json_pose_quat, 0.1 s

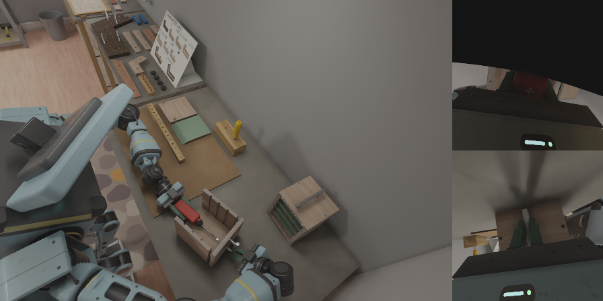R 530 -412 53, -25 73 -64, -95 -32 1, 11. L 453 -189 33, 30 -89 -34, 95 32 0, 42. Base. Camera 311 -527 944, 39 47 -79, 85 -52 11
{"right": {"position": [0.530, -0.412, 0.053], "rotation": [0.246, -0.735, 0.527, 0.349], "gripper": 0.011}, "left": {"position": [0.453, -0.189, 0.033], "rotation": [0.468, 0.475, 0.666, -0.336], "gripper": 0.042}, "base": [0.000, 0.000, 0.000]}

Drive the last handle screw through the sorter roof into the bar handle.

{"right": {"gripper": 0.000}, "left": {"position": [0.454, -0.192, 0.034], "rotation": [0.469, 0.474, 0.665, -0.336], "gripper": 0.032}}
